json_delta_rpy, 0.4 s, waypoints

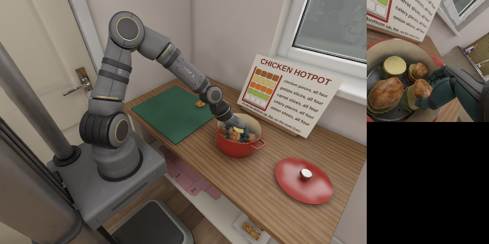R 450 -189 79, 0 0 -100, 47 -88 0, 38, tips 13 14 105, 18 65 105, 4 64 105. Base. Camera -33 -431 625, 49 56 -67, 72 -69 -4

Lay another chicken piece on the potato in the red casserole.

{"arm": {"position": {"x": -2.7, "y": -1.0, "z": -20.0}, "grip": 0.29, "thumb": {"thumb_x": 0.5, "thumb_y": 6.9, "thumb_z": -0.6}, "index": {"index_x": -0.1, "index_y": -4.2, "index_z": -0.5}, "middle": {"middle_x": 0.0, "middle_y": -1.8, "middle_z": -0.4}}}
